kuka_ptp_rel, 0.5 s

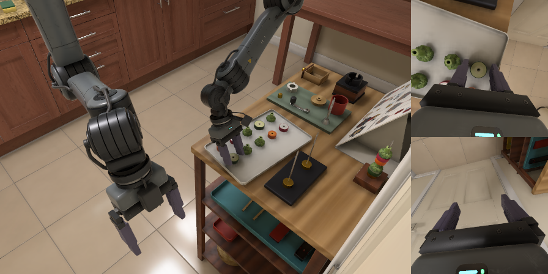R joints -4 -3 8 115 16 -91 -25, 456 -309 233, 34 0 -94, 0 100 0, 94. L joints 33 28 -102 93 -6 -65 -73, 319 74 26, 42 2 -91, 2 -100 -1, 49. Torso joints 771. Base. Camera 725 -443 760, -51 49 -71, 69 72 0

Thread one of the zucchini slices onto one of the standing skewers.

L: PTP_REL {A1 0.01, A2 -0.12, A3 -0.11, A4 -0.32, A5 0.13, A6 0.16, A7 -0.01}
L: GRIP(30.7)
